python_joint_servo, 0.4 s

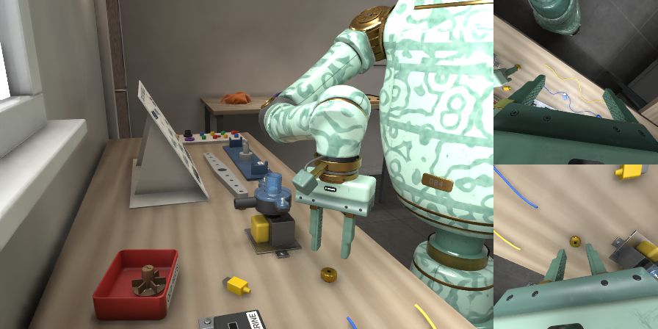R joints 58 13 -68 96 102 -131 -85, 421 -22 62, -1 0 -100, 40 -91 0, 38. L joints 97 63 -70 135 156 -133 124, 319 249 286, -1 0 -100, -1 100 0, 110. Torso joints 368. Base. Camera 847 328 366, -57 -77 -30, -81 59 0
right.servo_j([1.017, 0.220, -1.180, 1.668, 1.783, -2.283, -1.484])
right.gripper.move(0.038)
left.servo_j([1.698, 1.102, -1.214, 2.359, 2.721, -2.315, 2.159])
left.gripper.move(0.110)
torso.move(0.368)
base.move(0.000, 0.000, 0.000)

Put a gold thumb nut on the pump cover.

right.servo_j([0.996, 0.218, -1.176, 1.662, 1.746, -2.267, -1.507])
